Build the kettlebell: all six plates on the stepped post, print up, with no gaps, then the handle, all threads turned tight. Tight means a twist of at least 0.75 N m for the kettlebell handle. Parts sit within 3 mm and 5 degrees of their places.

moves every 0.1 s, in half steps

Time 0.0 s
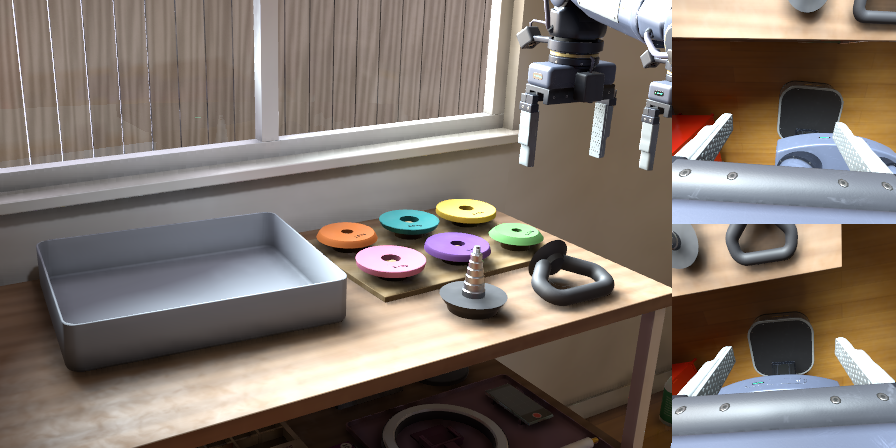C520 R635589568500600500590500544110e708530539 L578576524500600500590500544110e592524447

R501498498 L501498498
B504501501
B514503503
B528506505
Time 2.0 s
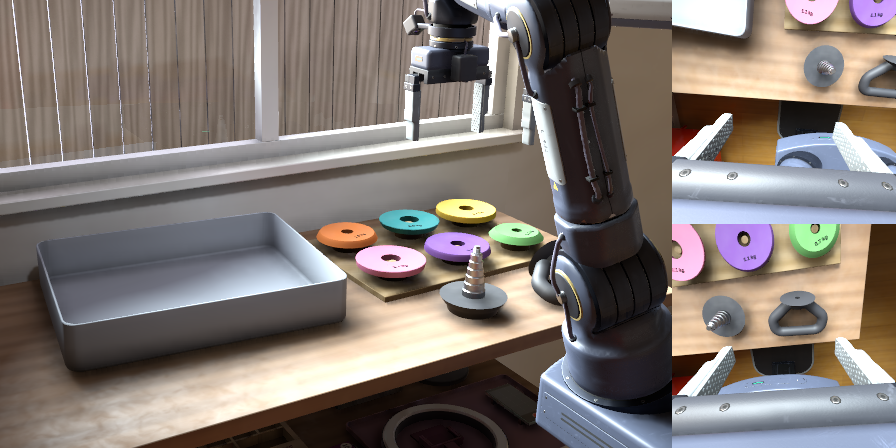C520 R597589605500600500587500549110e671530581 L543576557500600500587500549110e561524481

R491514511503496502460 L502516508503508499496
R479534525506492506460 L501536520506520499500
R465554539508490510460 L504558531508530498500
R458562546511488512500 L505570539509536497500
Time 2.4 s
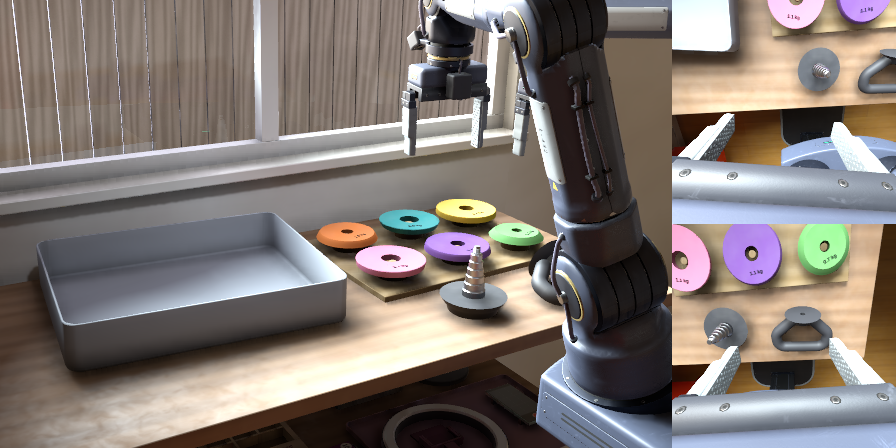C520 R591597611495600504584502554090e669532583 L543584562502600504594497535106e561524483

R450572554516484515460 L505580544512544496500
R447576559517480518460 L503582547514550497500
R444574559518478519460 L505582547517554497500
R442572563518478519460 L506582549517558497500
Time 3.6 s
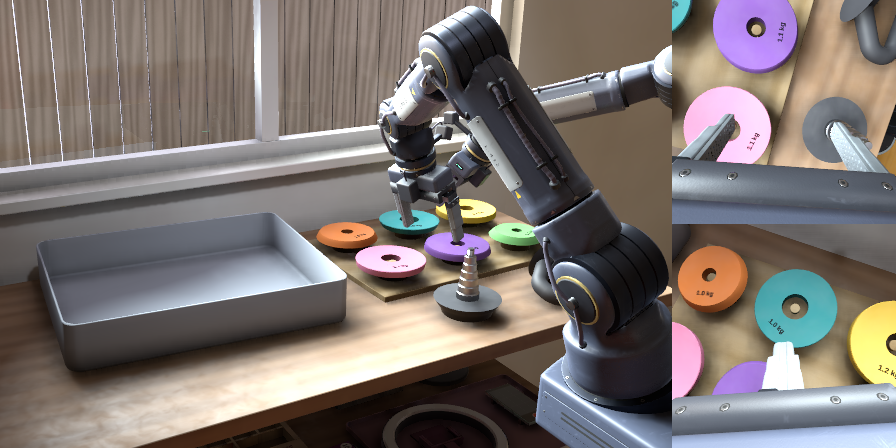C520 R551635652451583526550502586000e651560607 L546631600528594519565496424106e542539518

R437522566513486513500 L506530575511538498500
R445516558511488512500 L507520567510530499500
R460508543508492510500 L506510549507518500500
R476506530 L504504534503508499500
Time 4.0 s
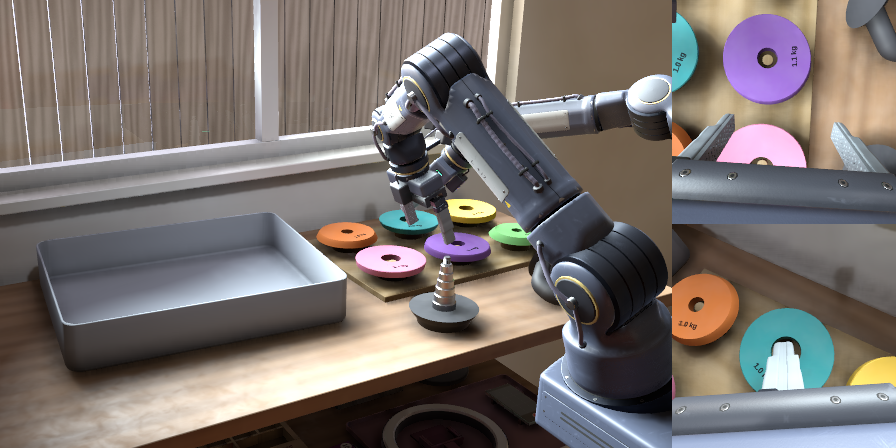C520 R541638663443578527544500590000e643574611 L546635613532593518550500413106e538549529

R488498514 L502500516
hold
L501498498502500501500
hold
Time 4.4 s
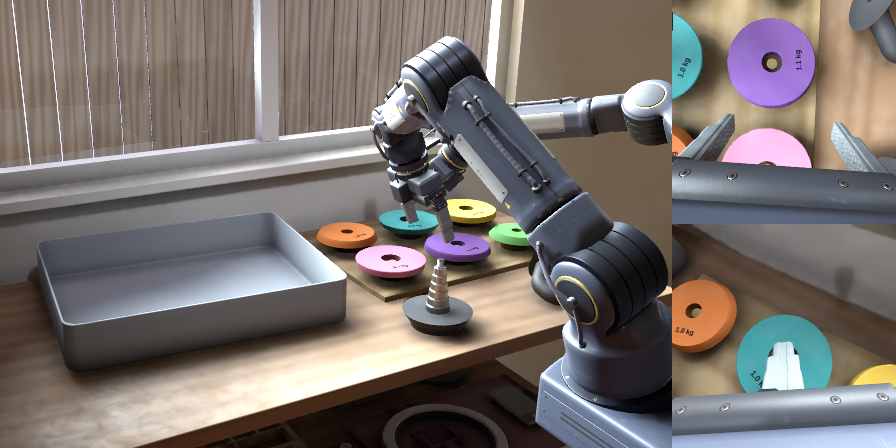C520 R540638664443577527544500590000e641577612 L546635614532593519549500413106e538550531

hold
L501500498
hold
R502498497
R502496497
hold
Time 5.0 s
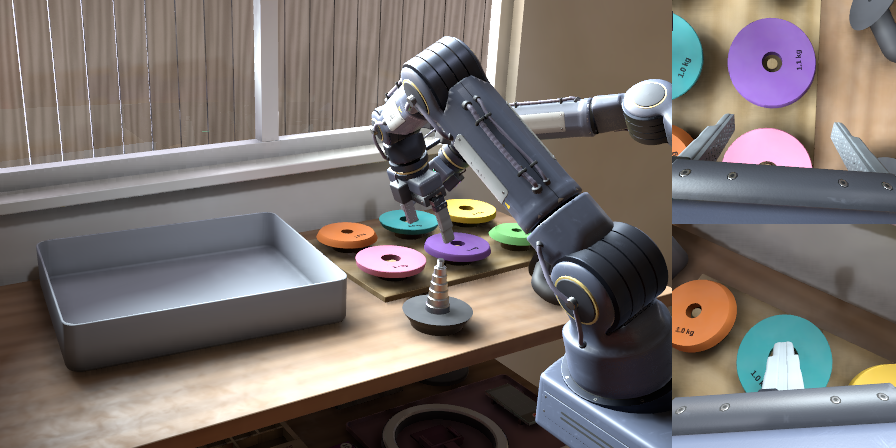C520 R540638664443577528544500590000e641577611 L546635614532593519549500413106e538550531

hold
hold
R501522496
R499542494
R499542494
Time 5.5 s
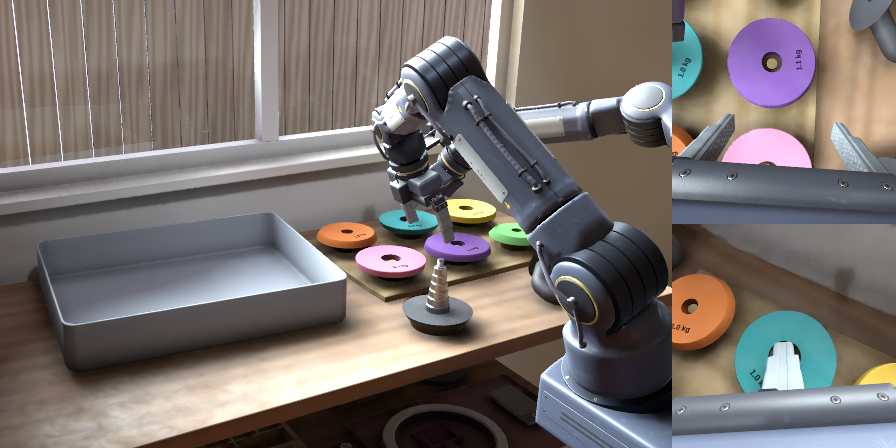C520 R540643664443578527544500590000e641578612 L546635614532593519549500413106e538550531

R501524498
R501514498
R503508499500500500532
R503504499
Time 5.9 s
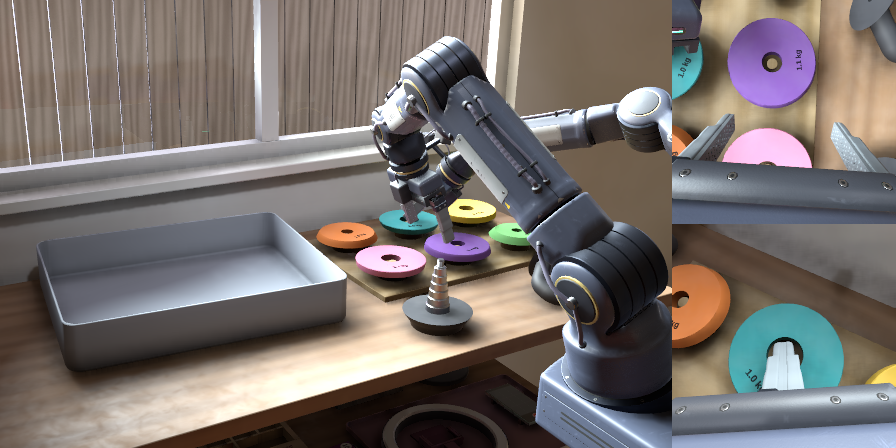C520 R540647664443578527544500590000e640580612 L546635614532593519549500413106e538550531

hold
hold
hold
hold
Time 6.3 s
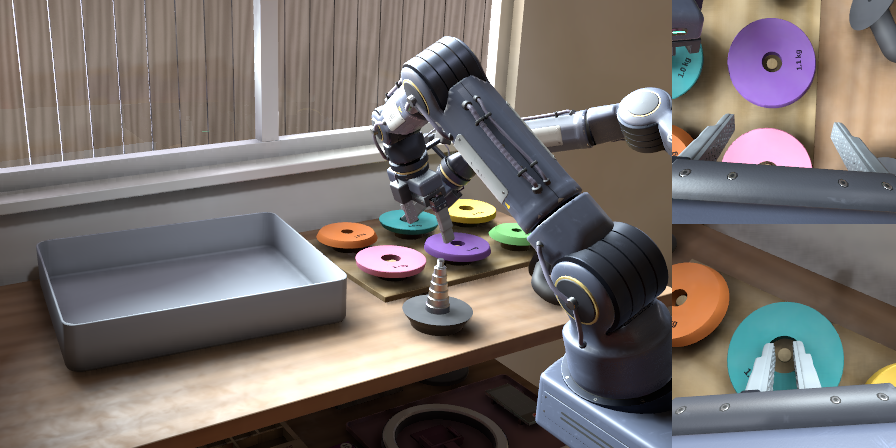C520 R540647664443578527544500590019e640580612 L546635614532593519549500413106e538550531

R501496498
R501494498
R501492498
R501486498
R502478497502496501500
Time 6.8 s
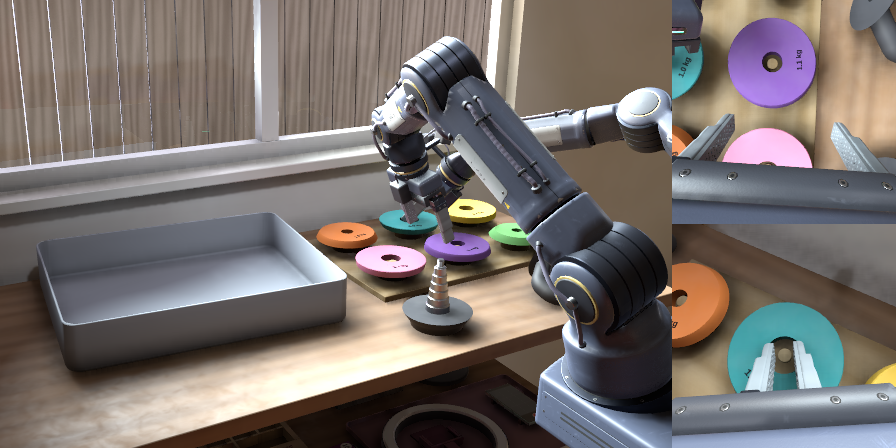C520 R540647664443578527544500590019e640580612 L546635614532593519549500413106e538550531

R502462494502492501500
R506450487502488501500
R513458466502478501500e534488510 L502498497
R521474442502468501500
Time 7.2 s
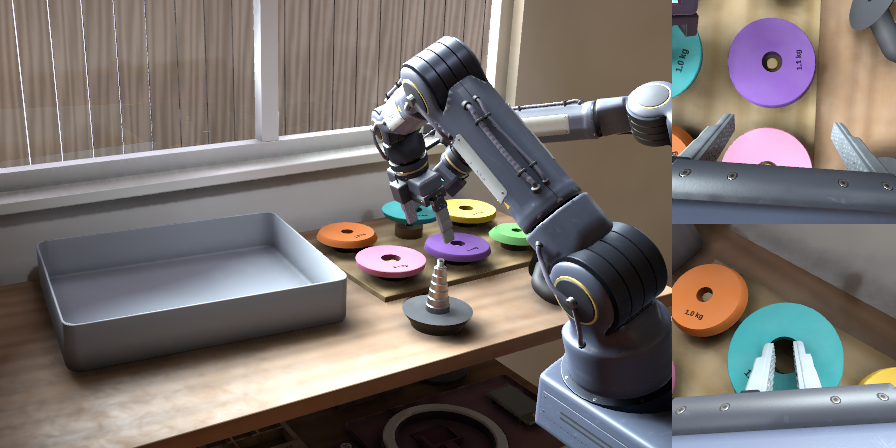C520 R541640659440578520532500595019e644578613 L546635614532593519549500413106e538550531

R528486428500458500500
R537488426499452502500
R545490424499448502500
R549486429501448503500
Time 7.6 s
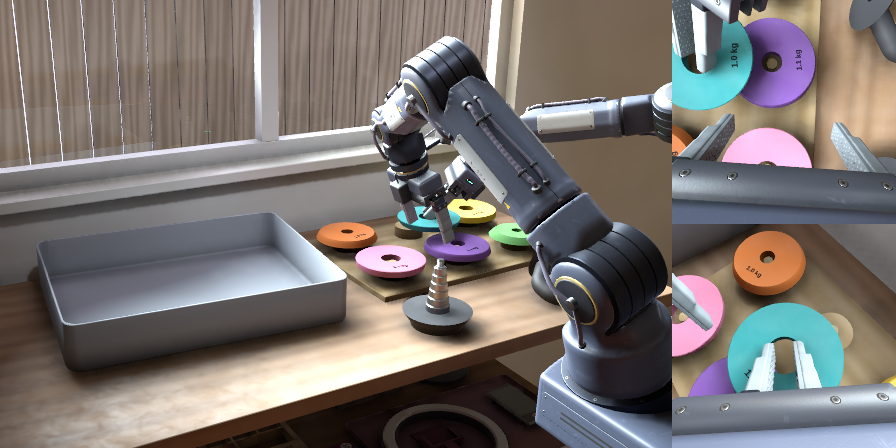C520 R549639644437578499498500600020e656578617 L546635614532593519549500413106e538550531

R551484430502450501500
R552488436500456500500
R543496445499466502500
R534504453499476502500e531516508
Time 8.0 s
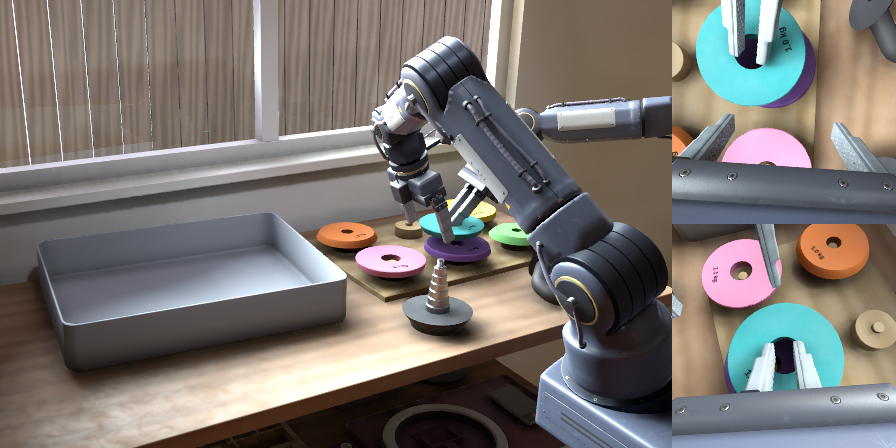C520 R558639632440578481470500595020e667579620 L546635614532593519549500413106e538550531

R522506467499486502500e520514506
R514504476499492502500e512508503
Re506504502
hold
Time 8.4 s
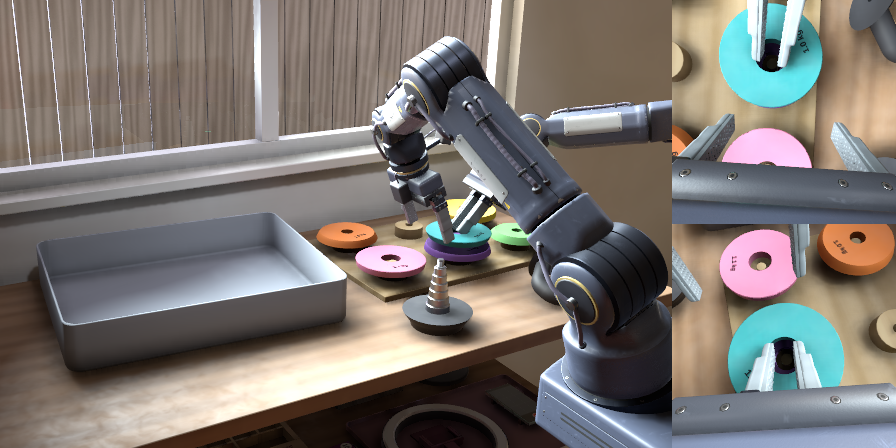C520 R560640628441577478465500594020e670581620 L546635614532593519549500413106e538550531

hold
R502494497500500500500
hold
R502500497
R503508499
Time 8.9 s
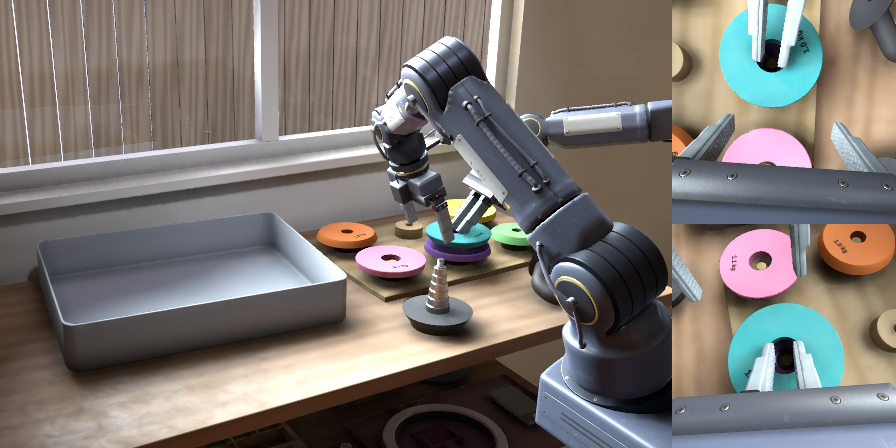C520 R560641628441578478465500594020e669581620 L546635614532593519549500413106e538550531

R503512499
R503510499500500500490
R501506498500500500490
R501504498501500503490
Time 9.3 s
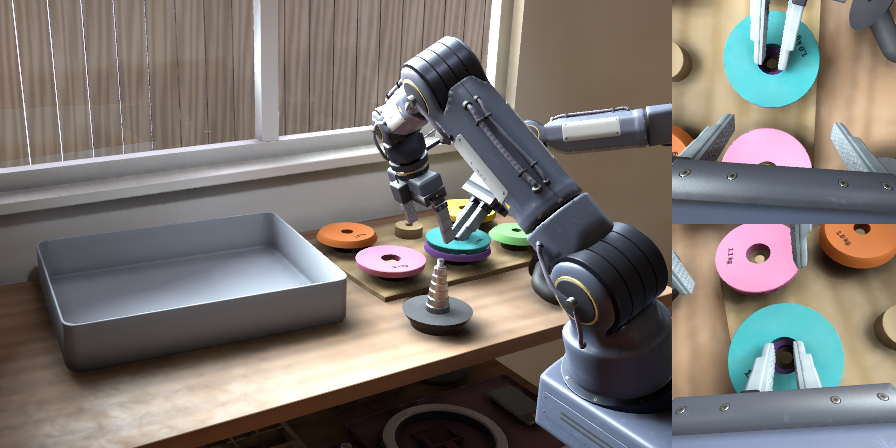C520 R560644628441578478465500594015e669582621 L546635614532593519549500413106e538550531

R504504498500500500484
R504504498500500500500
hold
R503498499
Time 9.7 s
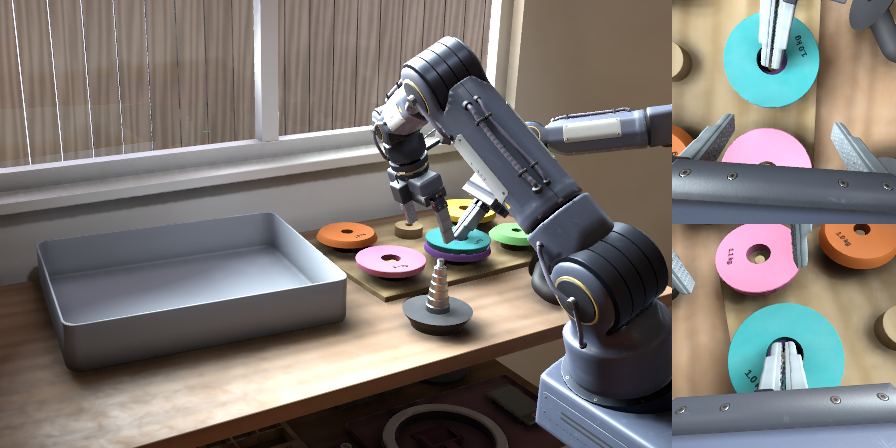C520 R560644628441577478465500594000e670583621 L546635614532593519549500413106e538550531

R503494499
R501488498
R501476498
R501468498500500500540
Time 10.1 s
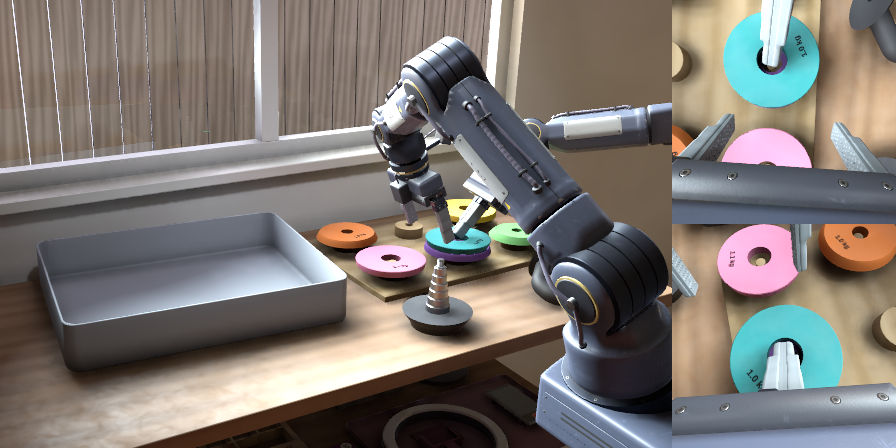C520 R561642628441577478465500594000e670581620 L546635614532593519549500413106e538550531

R508464503503496492540 L504496505
R521462509508492484540 L507494514
R538466518512486474540 L514490526
R558472528515482467540 L519488534
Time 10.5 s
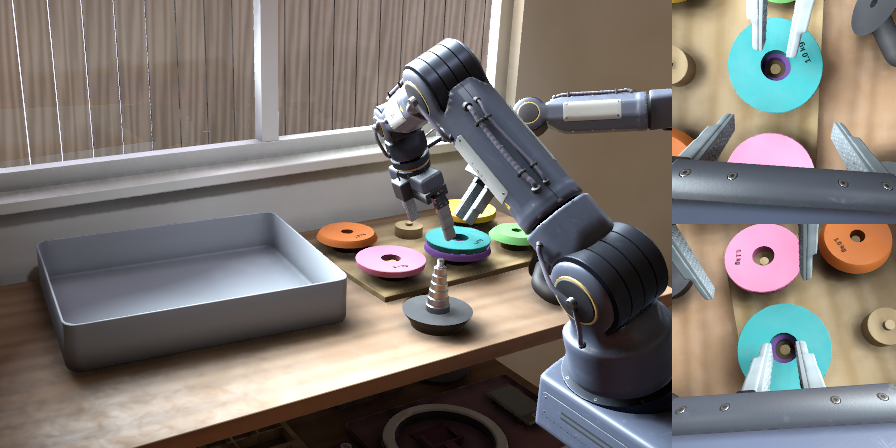C520 R565635630450584479460499592032e668575618 L548634617532593518549500413106e539551533

R557480530514482468540 L519488534
R543490521511486476540e487492494 L512492525
R526500512506492487540e493502500 L507494512
R509500504503498495531 L503496502
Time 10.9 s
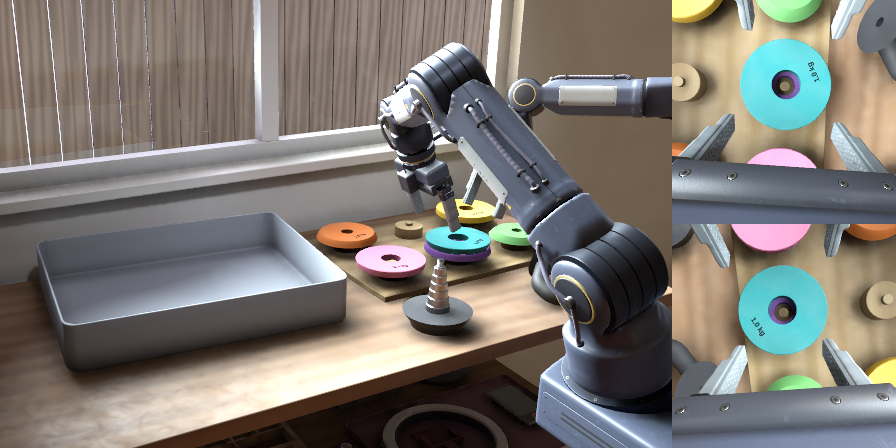C520 R574632635467592481451500587090e665571617 L550633623532593518549500413106e541553538

hold
R501498496500500500500
hold
hold
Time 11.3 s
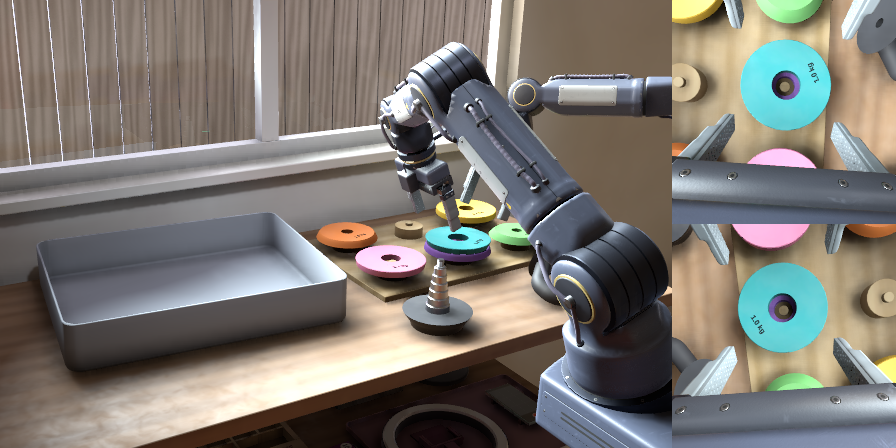C520 R574632635467593481451500587106e665571616 L550633623532593519549500413106e541553538

hold
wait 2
R500518500 L499516497
R498538499 L499536497
R498552499 L498550496
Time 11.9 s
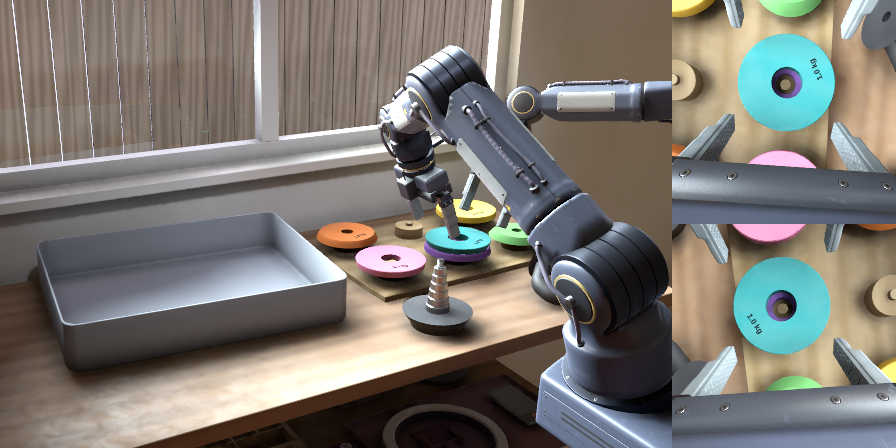C520 R573638636467593481451500587106e665573617 L550638622532593519549500413106e540554538

R498552496 L501552496
R499544497 L502544497
R499534497500500500481 L501534498500500500481
R499520497 L503520499
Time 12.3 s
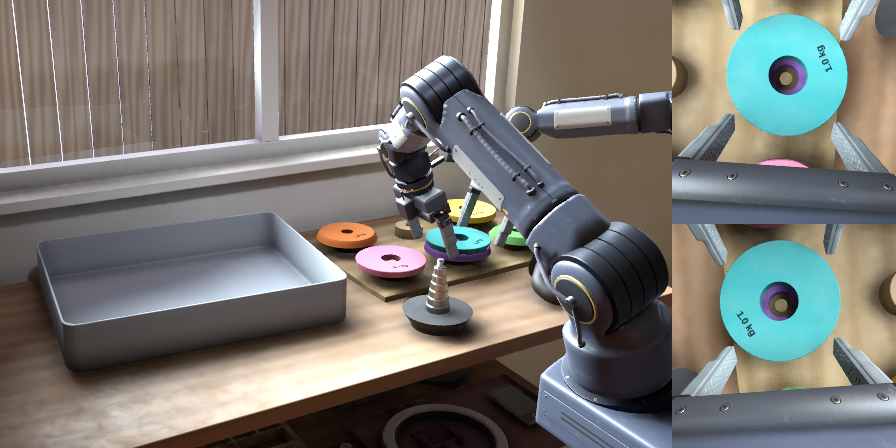C520 R573646635467593481451500587106e664577619 L550646622532593518549500413106e538558540

R498510496 L504508501
R493502493 L511500502
R488500492 L514500504
R488498492 L514500504
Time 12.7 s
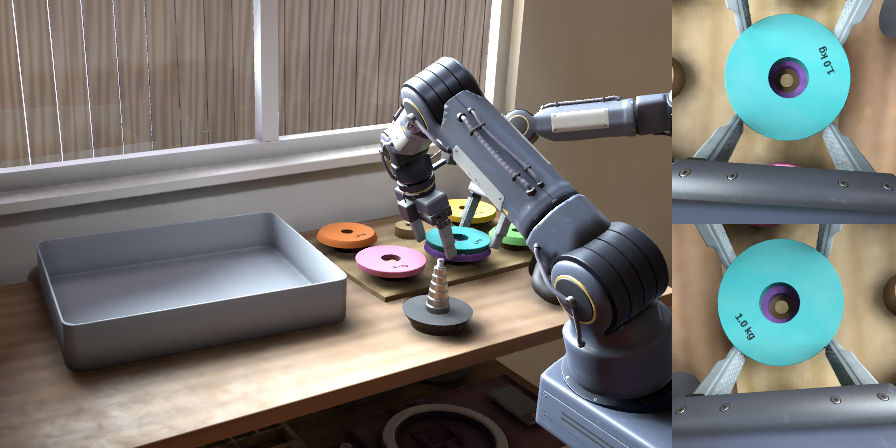C520 R572648635468593481451501587089e663577619 L551647623531593518550500413087e539558541

R485496490 L517498507
hold
L517498507502502497500
hold
hold
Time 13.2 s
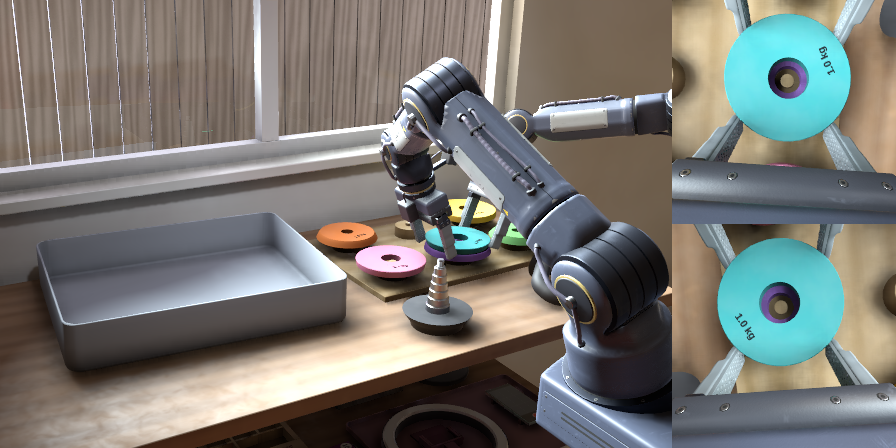C520 R572648635469593482451501587089e662577618 L551647623531593518550500413088e539559542

R484484487 L518484505
R484470487 L518470505
R484446487 L518446505
R486428481e501478491 L520430499
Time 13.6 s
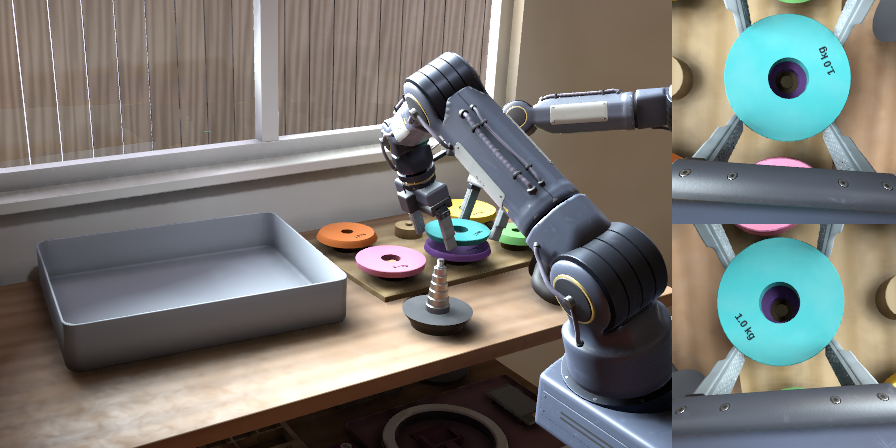C520 R572642635469593482451501587089e662575618 L550641623531593518550500413088e540556540

R489418459 L521420475
R489418433 L521418449
R488428409 L521428425
R487442396 L521444413
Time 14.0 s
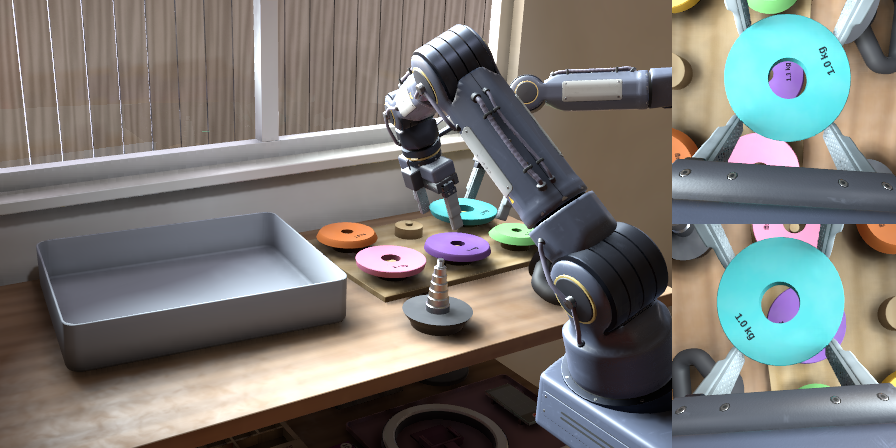C520 R572628623469594482451500587089e666566614 L551628610531593518550500413088e541546529

R487454389 L521456406
R488462387e507462478 L520464403
R488476384e502470479 L522478402
R489490385e496474481 L522492402
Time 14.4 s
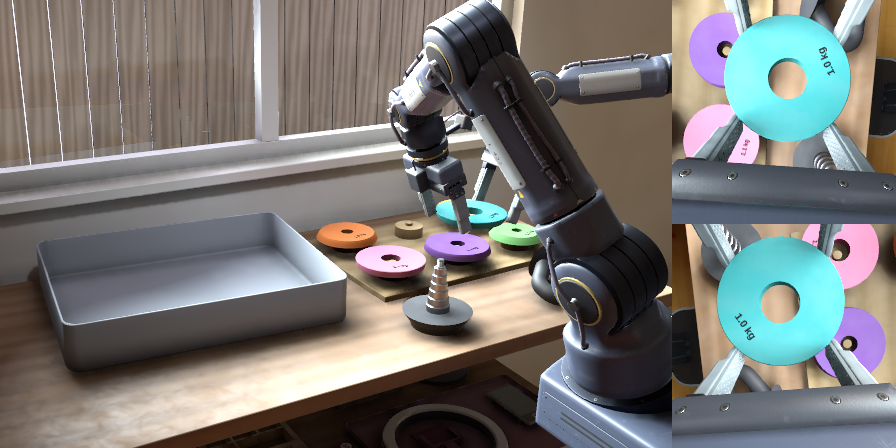C520 R573624602470594482451501587089e668557609 L551623589531593518550501413088e543536510

R489500397e492478483 L523502414
R488500416e489482488 L523504432
R487500436e488490492 L522502452
R487496451 L521500468
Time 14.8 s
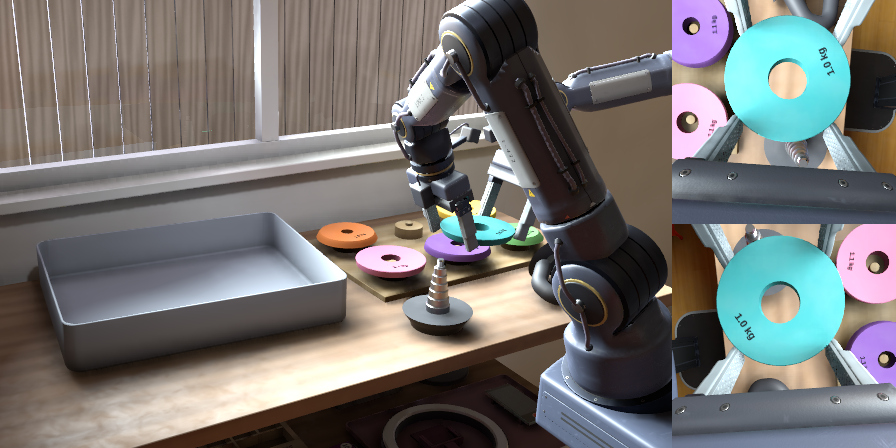C520 R573626588470594482451501587089e667553606 L552625575531593518550501413088e546531498

R486494470 L520498484
R486492481
hold
L520496506
R483490486 L517496504
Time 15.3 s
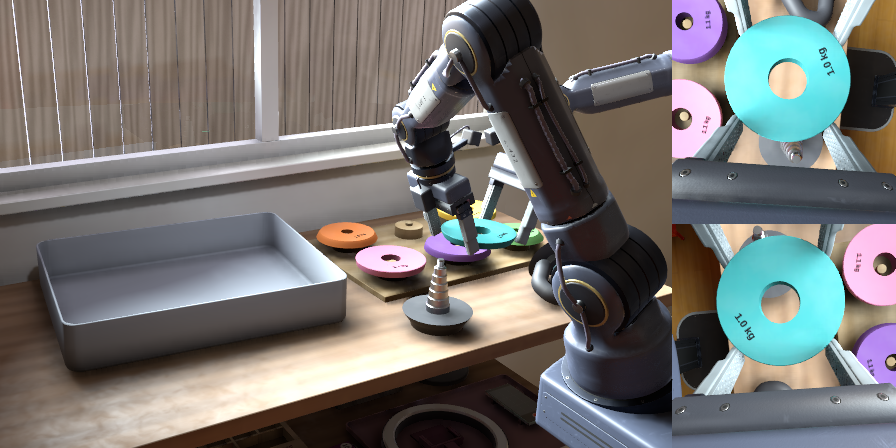C520 R573626586470594482451501587089e666552606 L552625574531593518550500413088e547531496

R463488469 L497496486
R442488450 L476496467
R430488439 L465496455
R428490438 L462496456
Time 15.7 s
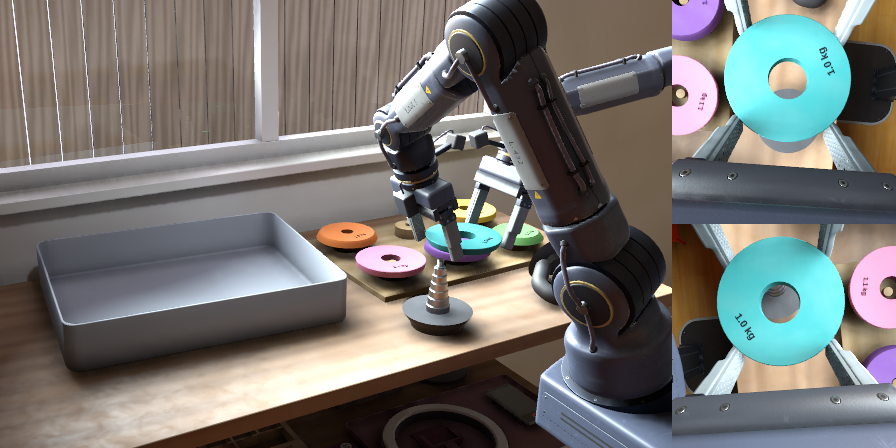C520 R564626578470594482451501587089e658552604 L543625566531593518550500413088e547530492

R430490439 L464496457
R435490443 L469496460
R453496459 L488502475
R472504477 L507512493
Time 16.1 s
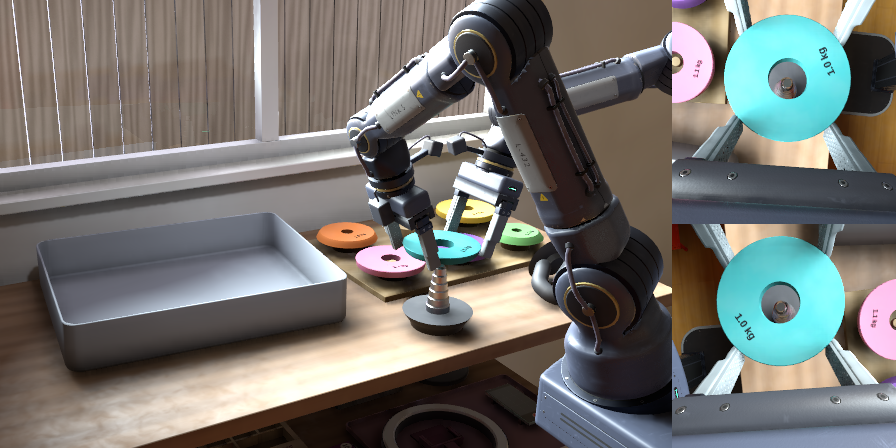C520 R555627570470594482451501587089e647553600 L534626558531593518550501413088e548530488

R486520488e487518508 L520528506
R488536490 L522542507
R486550488 L520554506
R486554488 L520560506
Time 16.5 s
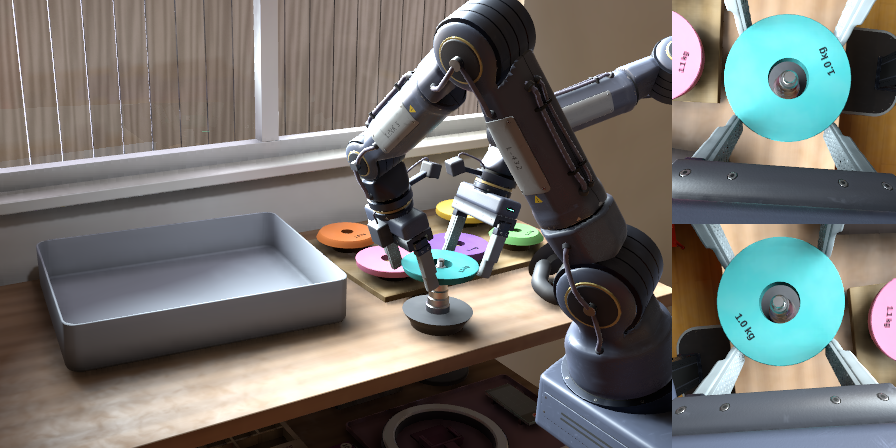C520 R556637570470594482451501587089e645557602 L534636558531593518550500413088e544532491

R488556490 L520562506
R488552490 L520558506
R488538490 L520542506
R486522488 L520528506
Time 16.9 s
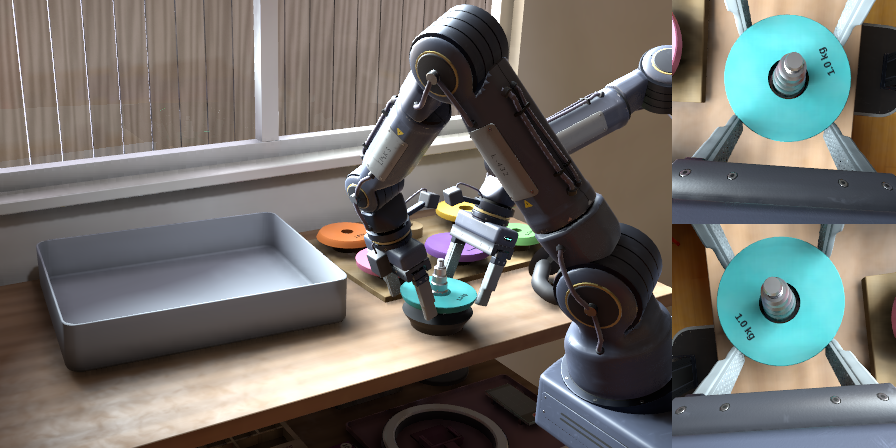C520 R556648570470594482451501587089e642561603 L534648558531593518550500413088e538536496

R486514488 L520520506
R486512488 L520518506
R485508490 L520514506
R485502490 L520510506
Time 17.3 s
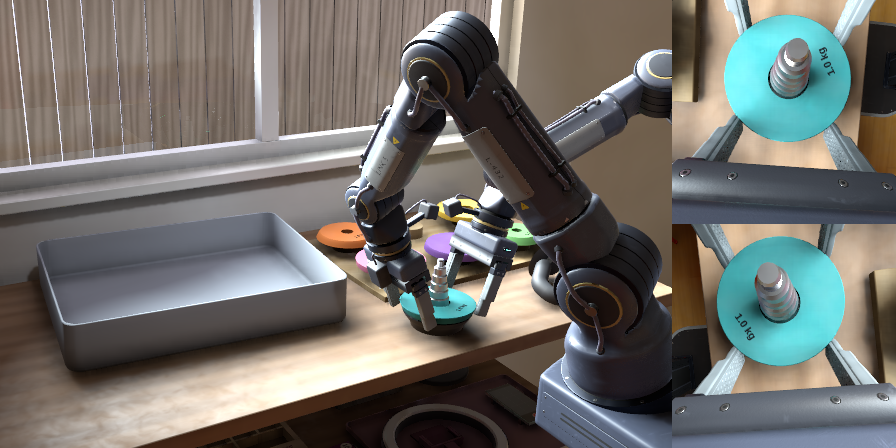C520 R556652570470594482451501587089e640563604 L534652558531593518550501413088e535539498

R485496490
hold
hold
R493494493498500506503 L515500503501502496503
R498494496498500506507 L509500501501502496507
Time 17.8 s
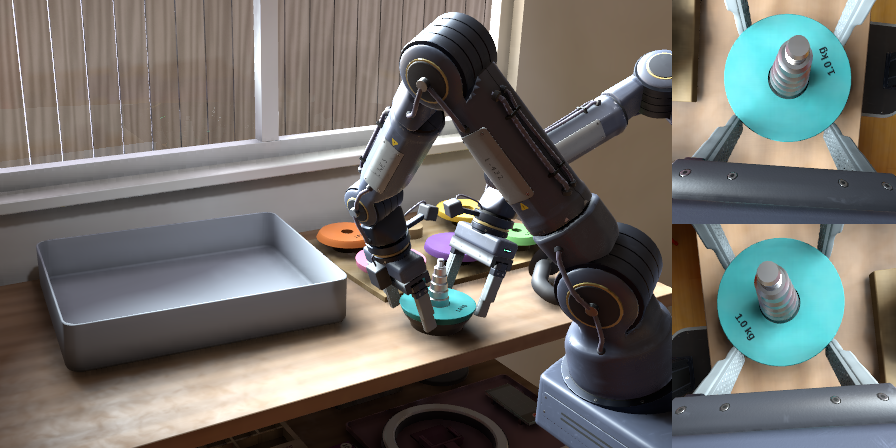C520 R556652570469593482451501587089e640563604 L534652558531593518550500413088e535539498

R501494498 L506500499
R504494501501500503517 L501498496501502498515
R508492503 L493494493
R511488505 L492488495
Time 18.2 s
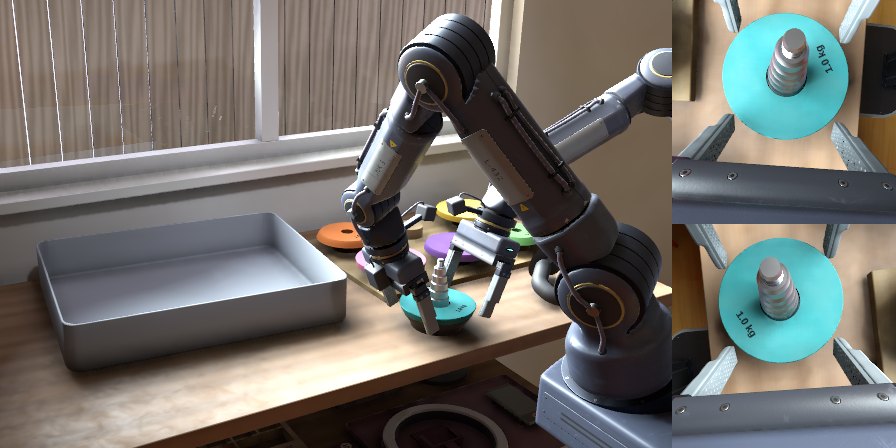C520 R556652571468593482451500587106e641562604 L534652557533593518549500413106e534539498

R508472503e517496507 L495472497
R504452501 L501452498
R503426499 L503426499
R503410502500502500500 L501410503500502500500
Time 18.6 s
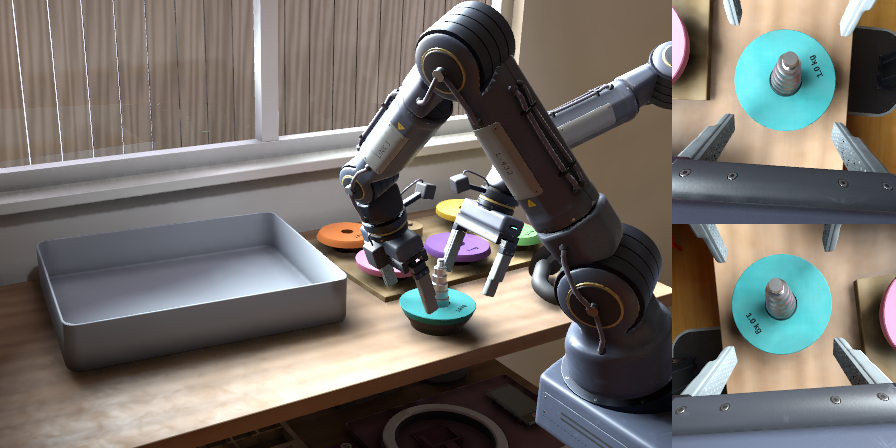C520 R557640571468593482451500587106e645559604 L533640557532593518549500413106e539535494

R497402515 L495402518
R491408532500504500500 L489406536500504500500
R480442559500504500500 L477440564500506500500
R472478582500506500500 L469476587500506500500
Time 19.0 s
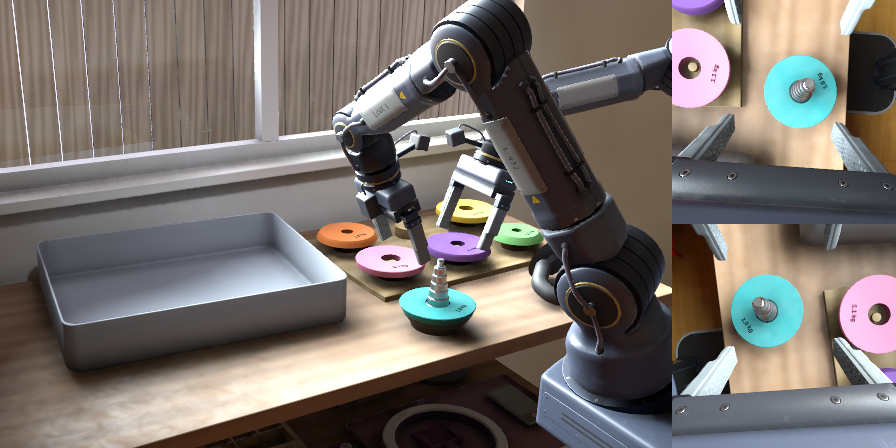C520 R554625580467593483453500589106e649554602 L529625567533593518546500411106e543533493

R468510596500506500500e485544523 L463510600498506499500
R469526595500506500500 L464526598500504500500
R471536591 L466536595502504501500
R472538587502504501500 L467538591502504501500
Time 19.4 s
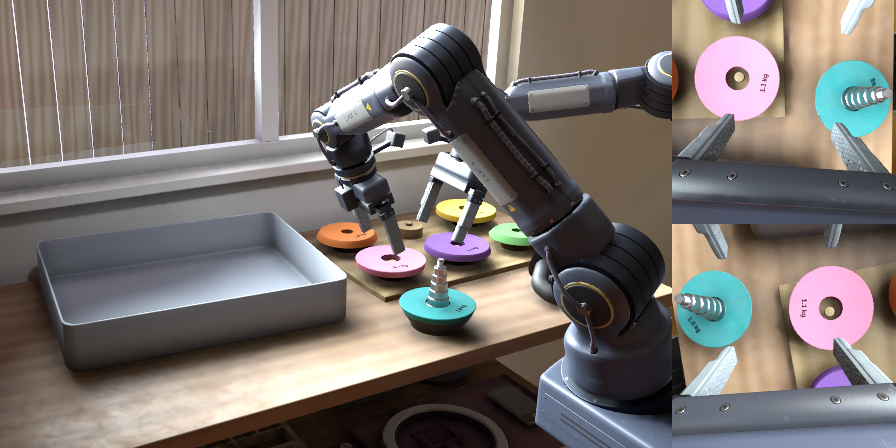C520 R547630600467593483456500590106e645564607 L521630587534593516543500410106e533544510

R475540582502504501500 L469540583
R478536569 L474536572502502501500
R485526552 L482526553502502501500
R489518536502502501500 L489518536
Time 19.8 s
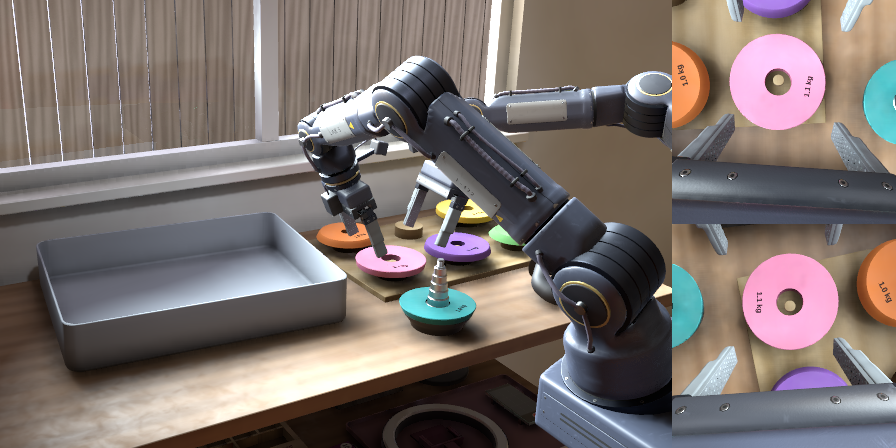C520 R542637613466593484458500591106e640573609 L516637601534593515541500409106e528556524

R493506517 L495508518
hold
hold
hold
hold
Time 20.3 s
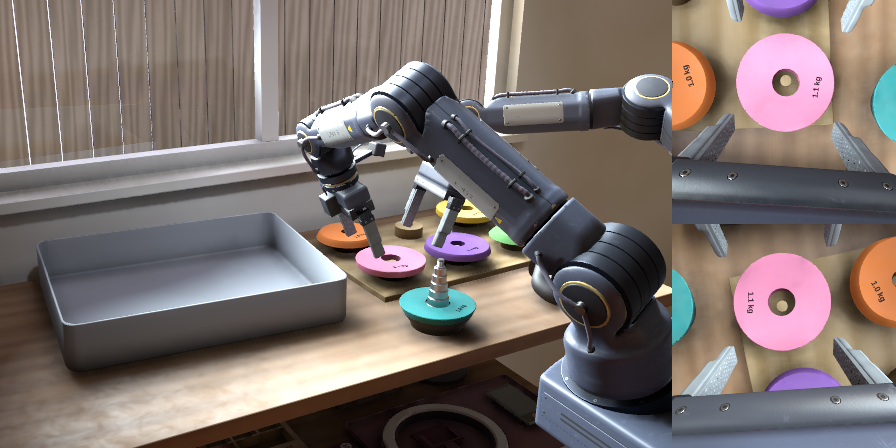C520 R542638615466593485459500591106e638574609 L515638603534593516542500409106e528558526

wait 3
L503498499
hold
hold
R501514498 L503514499
R501532498 L501530498
R498544499 L499542497
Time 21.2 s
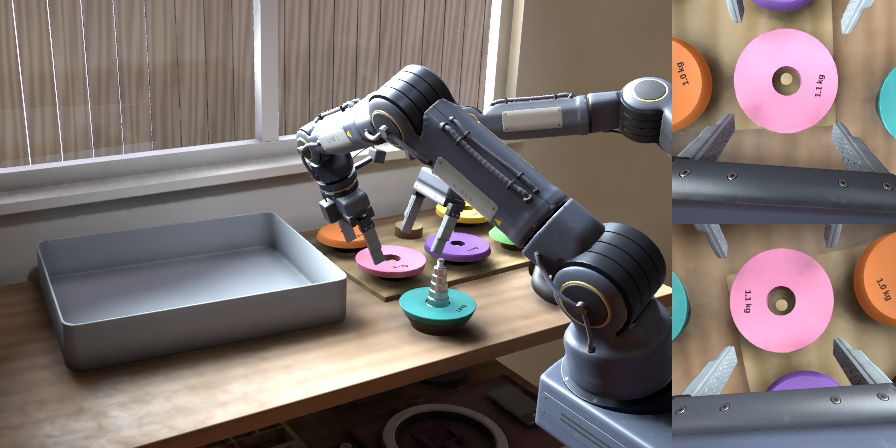C520 R541641614466593485459500591106e638575609 L516641603534593516541500409106e527559527

R498544499 L498542496
R498538499 L499538497
R501532498500500500483e496526507 L503532499500500500483
R499520497 L506520502
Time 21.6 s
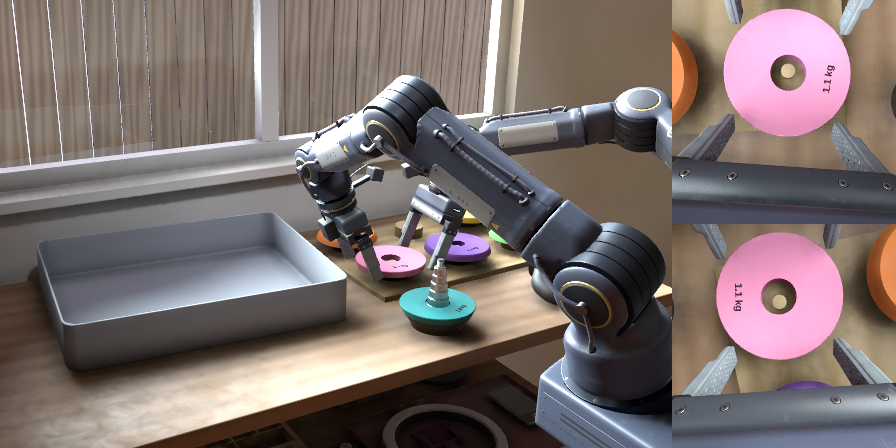C520 R541651614466593485459500591106e637580610 L515650603534593515541500409106e525563528

R498510496 L506508502
R494500494 L511500502
R492500495 L514500504
R487498494 L518498505
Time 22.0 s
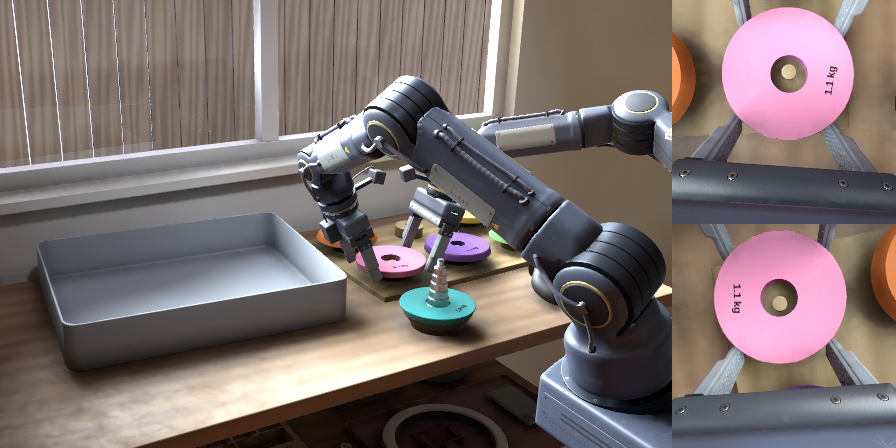C520 R540651614467593485458500591090e635581610 L516651603533593515542500409090e525563529

R484498492 L522498507
hold
hold
R485484490 L522486507
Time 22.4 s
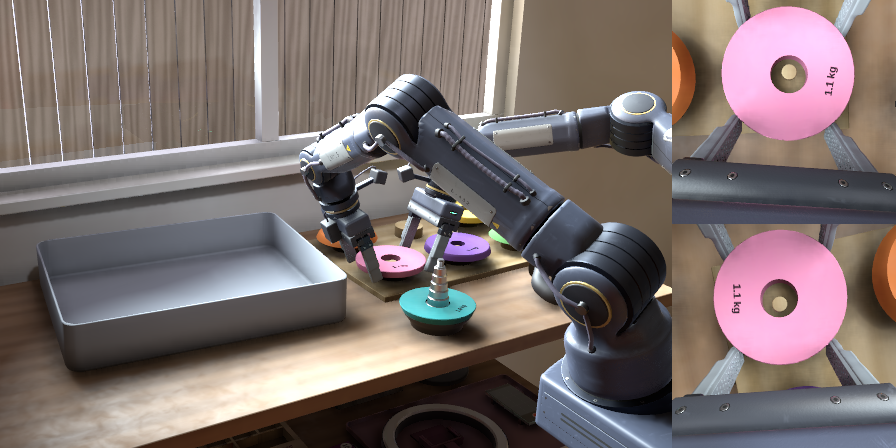C520 R540651614469594485458501591090e634581609 L516651603532593515542500409090e526563529

R485470490 L522472507
R486444488 L523448505
R489424483 L526428500
R496412466 L534418481
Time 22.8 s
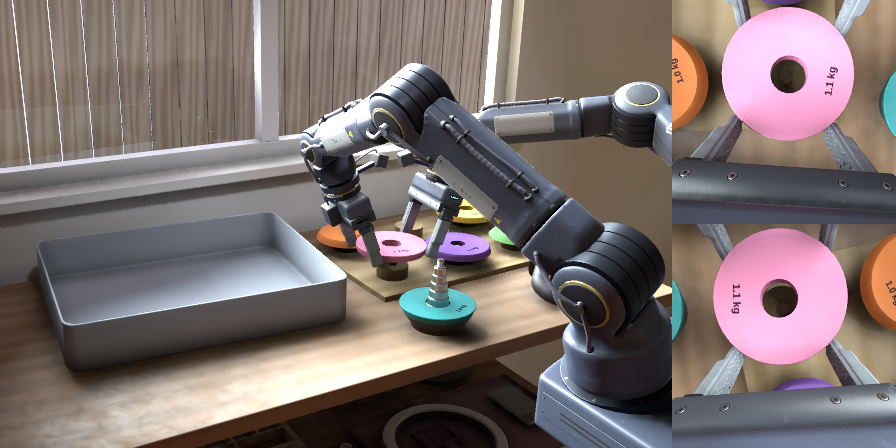C520 R540642613469594485458500591090e635577608 L516641602532594515542500409090e527558527

R505410446497500508500 L541414460502500494500
R512418424497498508500 L551422438502498494500
R518428411497496508500e532450492 L555432424502496494500
R519438405497496508500e530456491 L558444416502496494500
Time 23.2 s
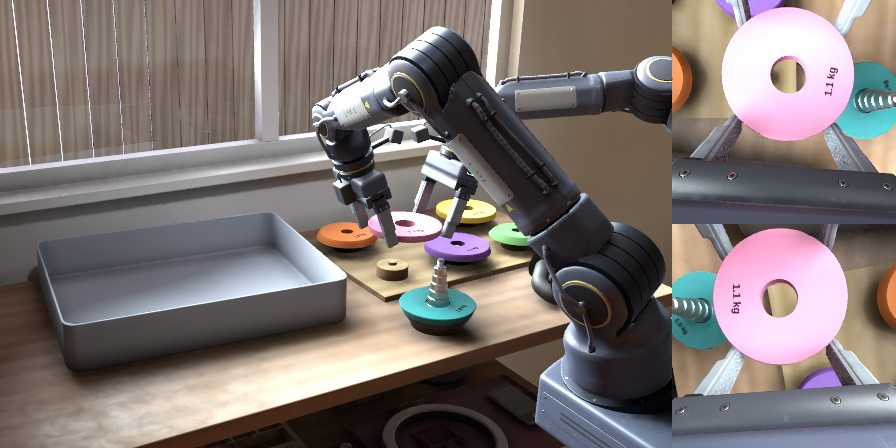C520 R545628599469594484455500589090e641566606 L522627587531594516545500411091e533545513

R522446402497494508500 L559450414502494494500
R523468400497494508500 L560472413503494492500
R522486397497494508500 L560490413503496492500
R519496405 L555502419502498494500
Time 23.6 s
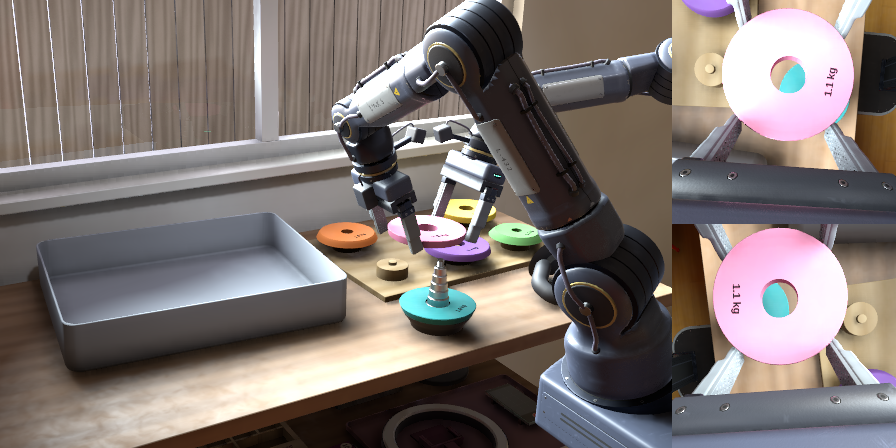C520 R552625581470594483451500587090e646557603 L529624568530594518549501413091e541534496

R515498419 L550502435
R506498439 L541502455502500494500
R500496457 L535502473
R493490471497500508500 L528500490
